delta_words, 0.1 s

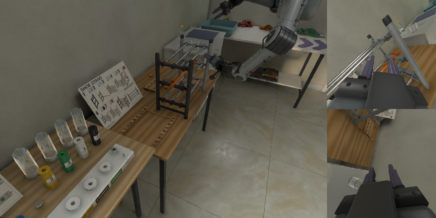R 422 393 1739, -84 50 -20, -48 -87 -15, 40. L 289 533 1218, -46 1 89, 60 74 30, 42. Base. Camera 862, 0 62 78, 100 0 0

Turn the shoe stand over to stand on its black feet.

R right 0 L left 17 down 31 near 21 tipnear 8 ccw 11 tipleft 12 B500500500
